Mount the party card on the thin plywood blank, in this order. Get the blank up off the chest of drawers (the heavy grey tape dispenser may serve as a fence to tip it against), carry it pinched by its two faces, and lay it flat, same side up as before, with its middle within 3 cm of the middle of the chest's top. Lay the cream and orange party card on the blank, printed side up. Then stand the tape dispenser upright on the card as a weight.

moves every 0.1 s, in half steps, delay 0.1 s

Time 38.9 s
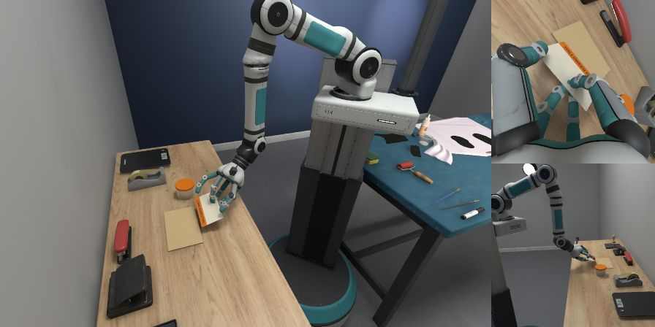C532 R472645414446564446447524581083t500430646i503499642m541557646r495508648l491496648e519504452

R430494468
R439494475
R455496484
R474496491
R490496497
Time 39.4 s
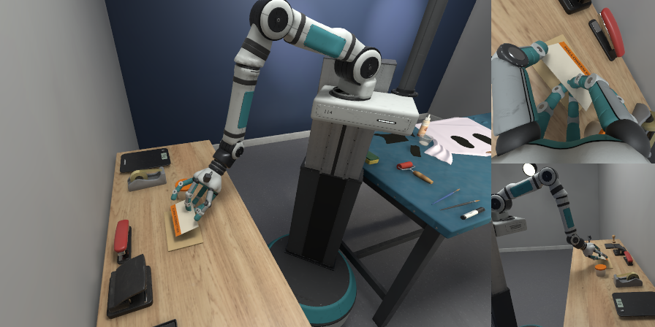C532 R456644407446564445447524581083t500430646i503499642m541557646r495508648l491496648e519507451

hold
hold
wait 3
R502498504
hold
hold
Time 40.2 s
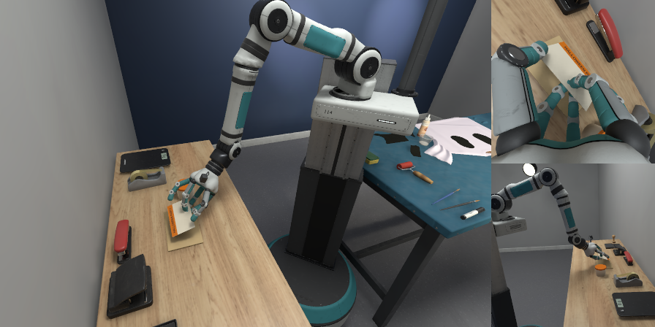C532 R455644407446564445447524581083t500430646i503499642m541557646r495508648l491496648e519507451

hold
R502502502
R502510502
R502522502
R504528500
R504528500
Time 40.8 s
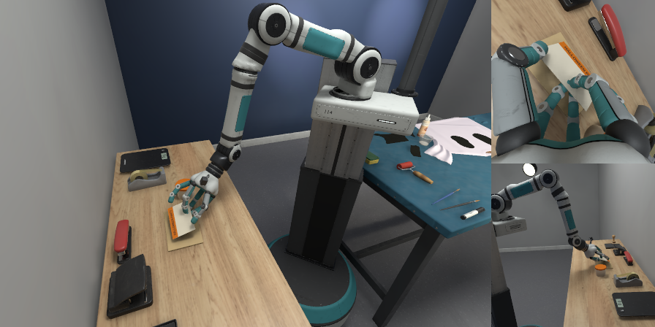C532 R455649407446564446447524581083t500430646i503499642m541557646r495508648l491496648e517511450

R502524502
R502516502
R502510502i492502494r501497498l502501498
Ri488504490r502496497l503502496
R502500502502500500500i485505487r503494495
